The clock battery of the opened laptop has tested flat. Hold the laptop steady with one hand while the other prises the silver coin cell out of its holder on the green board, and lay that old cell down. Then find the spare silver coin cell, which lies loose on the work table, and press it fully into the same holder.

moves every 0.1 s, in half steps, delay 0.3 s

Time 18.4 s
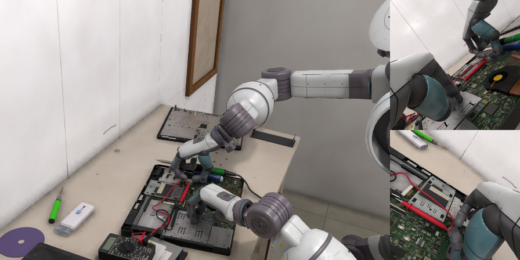C527 R512690532498600500402498521003t524542634i527575635m508556579e588642631 L520688483463588530567548443000t519440649i530434655m505437653e642702396

hold
hold
hold
R494504499
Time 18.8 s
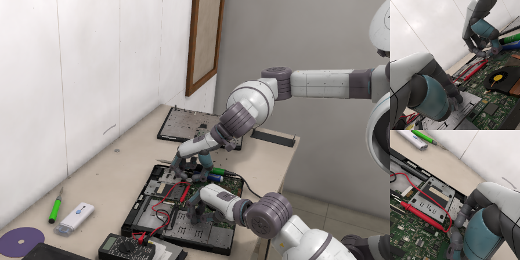C527 R512690532498600500402498521003t524542634i526575635m508556578e588642631 L520688483463588530567548443000t519440649i530434655m505437653e642702396

R494506499
hold
hold
hold
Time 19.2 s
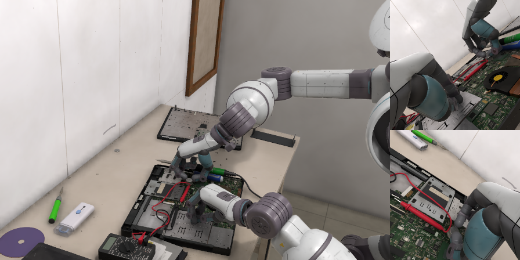C527 R512690532498600500402498521003t524542634i526575635m508556578e588642631 L520688483463588530567548443000t519440649i530434655m505438653e642702396

hold
R498482500t500506497i501495497 L494516500t505480491i498523490
R496460501t500504498i501496498e496484501 L494512500t504487494i498519492m501506497
R490442508499506504500e495478503 L496510499t504493497i498514494m501504498
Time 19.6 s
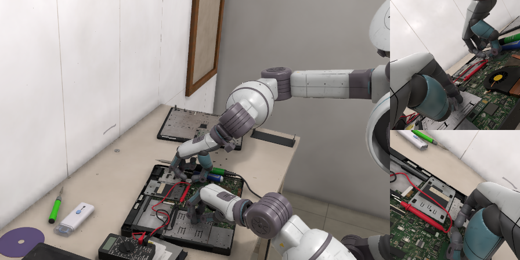C527 R512690532498600500402498521003t524542634i526575635m508556578e588642631 L520688483463588530567548443000t519440649i530434655m505437653e642702396

R483438516496512507500t500503499i500497499m500500501e497476505 L496506499t503496499i499512495m501503499
R475456527495520511500t500502499i500498499m500499502e502486509 Lt504498500i501511496m501503499
R468482535494526515500m500499504e504500507 Lt503500500i500510496m501503499
R465498539494530517500m500499504e504492509 Lt503501501i499509497m501502499
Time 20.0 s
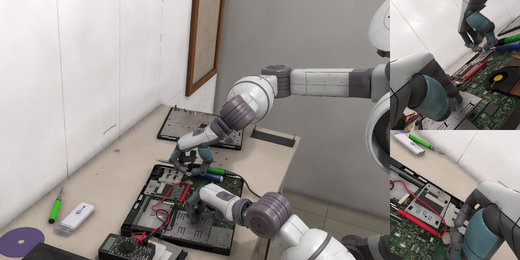C527 R510679534495600499403495525003t524542634i527575635m508556578e587637632 L519688483464588530567547443000t519441649i530433655m505437654e641702396

R464500538493530519500e501474511 Lt502502501i499508497
R464498538493530519500t500501499m500500502e498464508
R466500537494530517500m500500502e497466505 Lt502503501m500502499
R464498536493530519500e494466500 Li498507497
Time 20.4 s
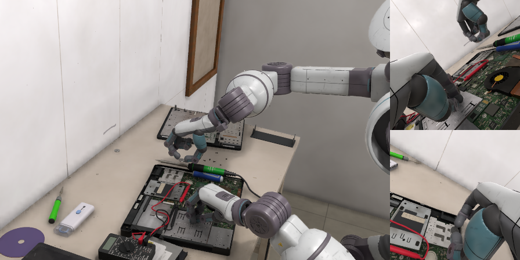C527 R503676540484599497411487543003t524542634i526575635m508555582e588635634 L519688483464588531568547443000t520441649i531433655m506436654e641701396

R464498538494530517500t500502499e492468498 Lt502503502
R461500540495532513500e490472491 Lt502503502i499507498
R459500539494532507500e484464482
R457502539497532497500e480470472 Lt502504502
